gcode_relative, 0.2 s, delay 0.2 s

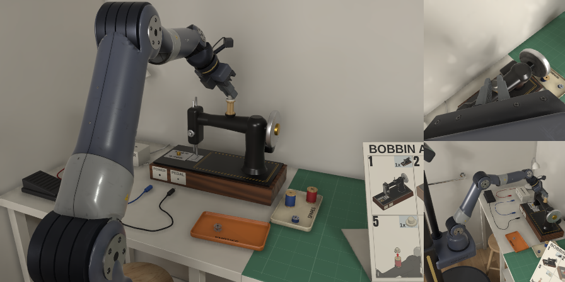R 739 -76 303, 58 -37 -72, -54 -84 0, 14. Base. Camera -311 -305 561, 90 25 -36, 26 -96 0

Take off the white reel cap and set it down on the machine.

G91 G1 X-3.5 Y0.9 Z11.2 A0.0 B0.2 C0.0 S0.0
